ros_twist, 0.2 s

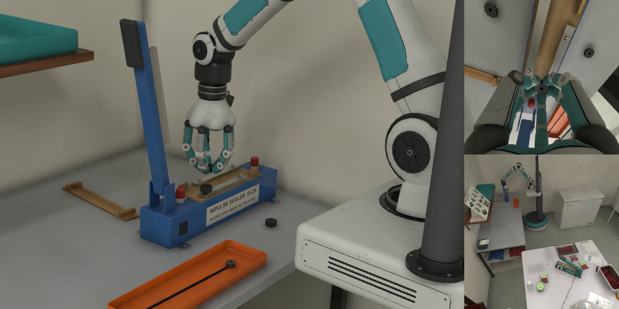R 577 -43 928, -1 0 -100, -83 56 1, 20, tips 0 -17 146, 16 -5 146, 10 15 146, -11 14 146, -17 -6 146. Base. Camera -454 1107 1498, 61 -72 -33, -75 -66 5

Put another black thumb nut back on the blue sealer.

twist: {linear: {x: 0.117, y: -0.006, z: 0.006}, angular: {x: -0.02, y: -0.01, z: 1.05}}
gripper: {position: 0.005}
thumb: {thumb_x: 0.000, thumb_y: 0.000, thumb_z: 0.000}
index: {index_x: 0.000, index_y: 0.000, index_z: 0.000}
middle: {middle_x: 0.000, middle_y: 0.000, middle_z: 0.000}
ring: {ring_x: 0.000, ring_y: 0.000, ring_z: 0.000}
little: {little_x: 0.000, little_y: 0.000, little_z: 0.000}
cmd_vel: {linear: {x: 0.000, y: 0.000}, angular: {z: 0.00}}
